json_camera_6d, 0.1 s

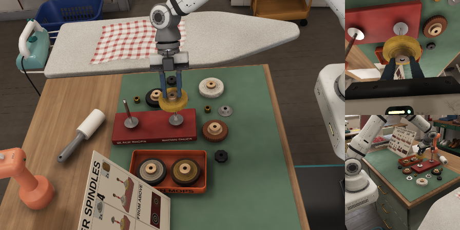R -1 -66 1008, 8 94 34, 99 -5 -10, 33. Base. Camera 903, -10 -64 -76
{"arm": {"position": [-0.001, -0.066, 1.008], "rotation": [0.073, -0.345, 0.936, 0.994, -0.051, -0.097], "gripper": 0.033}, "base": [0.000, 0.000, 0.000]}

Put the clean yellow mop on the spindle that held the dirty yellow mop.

{"arm": {"position": [0.003, -0.037, 1.042], "rotation": [0.075, -0.345, 0.936, 0.994, -0.049, -0.097], "gripper": 0.000}, "base": [0.000, 0.000, 0.000]}
